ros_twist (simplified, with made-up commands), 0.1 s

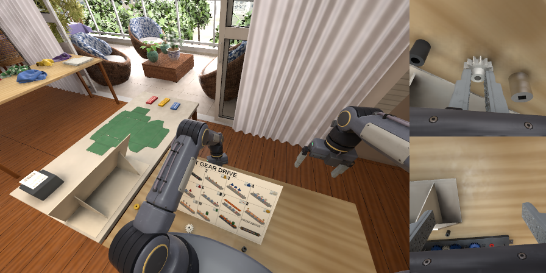R 481 -239 1122, 0 0 -100, 0 -100 0, 110. L 525 120 808, -34 -23 -91, 56 -83 0, 16. Base. Camera 50 28 1598, 66 25 -71, 35 -94 0

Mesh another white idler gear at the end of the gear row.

right_twist: {linear: {x: 0.000, y: 0.000, z: 0.000}, angular: {x: 0.00, y: 0.00, z: 0.00}}
right_gripper: {position: 0.110}
left_twist: {linear: {x: 0.001, y: 0.000, z: 0.110}, angular: {x: 0.00, y: 0.00, z: 0.00}}
left_gripper: {position: 0.000}
cmd_vel: {linear: {x: 0.000, y: 0.000}, angular: {z: 0.00}}
